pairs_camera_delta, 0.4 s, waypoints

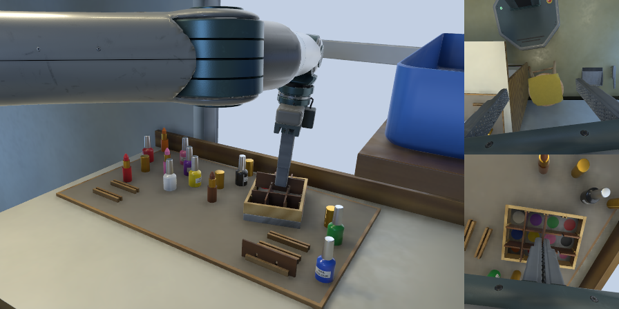R 104 52 825, -9 92 37, 24 -34 91, 2. L -626 -206 733, -3 93 36, -92 -17 34, 128. Base. Camera 419, 3 -93 -36

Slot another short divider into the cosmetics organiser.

R: position x=-3 y=+7 z=+3 rotation rx=-0.5 ry=+1.2 rz=-3.0 grip=-2 | L: position x=+0 y=+0 z=+0 | base forward=+0 left=+0 turn_left=+0.0
